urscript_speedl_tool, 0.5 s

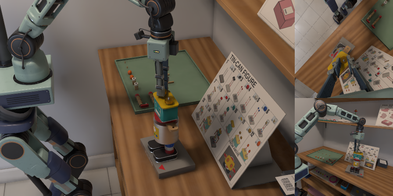R 21 745 1217, 0 100 0, 33 0 94, 24. Base. Camera 1012, -2 54 84, 100 4 0

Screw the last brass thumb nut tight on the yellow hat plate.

speedl(in_tool([0.000, 0.001, 0.001, 0.01, 0.00, -1.60]), a=5)
rq_move(191)
set_base([0.000, 0.000, 0.000])
